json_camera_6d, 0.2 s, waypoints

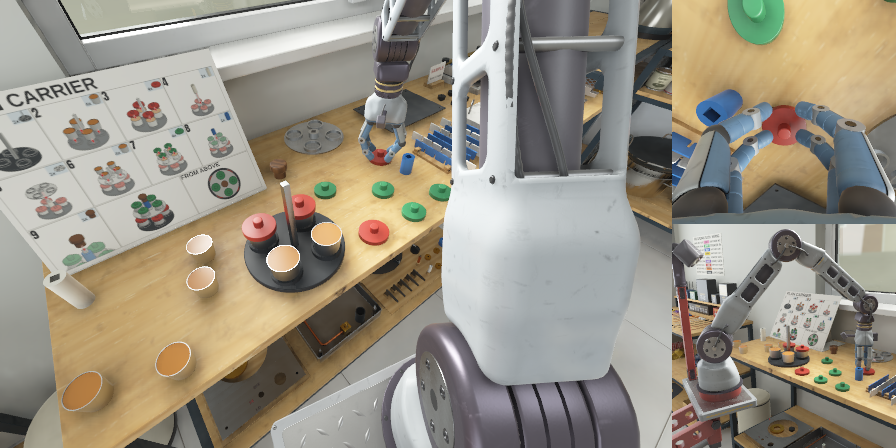R 113 -184 742, 1 67 74, -97 -16 16, 25, tips 19 -20 147, 18 21 147, -18 22 146, -18 -22 146. Base. Camera 462, 0 -67 -74
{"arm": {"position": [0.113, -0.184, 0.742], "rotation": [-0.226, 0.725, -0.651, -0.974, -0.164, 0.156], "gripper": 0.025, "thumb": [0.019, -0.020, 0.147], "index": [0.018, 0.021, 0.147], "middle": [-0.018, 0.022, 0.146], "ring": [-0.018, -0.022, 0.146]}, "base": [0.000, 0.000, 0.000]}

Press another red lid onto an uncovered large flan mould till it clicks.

{"arm": {"position": [0.114, -0.178, 0.749], "rotation": [-0.227, 0.725, -0.650, -0.974, -0.164, 0.157], "gripper": 0.007, "thumb": [0.019, -0.013, 0.147], "index": [0.018, 0.013, 0.147], "middle": [-0.018, 0.014, 0.146], "ring": [-0.018, -0.014, 0.146]}, "base": [0.000, 0.000, 0.000]}
